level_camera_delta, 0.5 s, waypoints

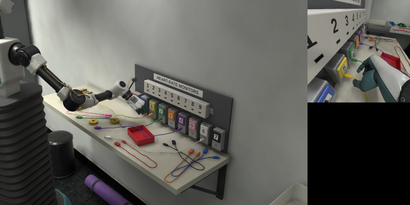R -43 886 1857, 41 85 34, 63 0 -77, 12, tips 15 27 125, 15 66 125, 7 43 74, -10 40 66, -21 39 59. Base. Camera 1829, 0 41 91, 100 -1 0

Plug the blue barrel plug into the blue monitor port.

R481473478496500498500t500500500i499501501m500500500r500500500l499500500 B500500500
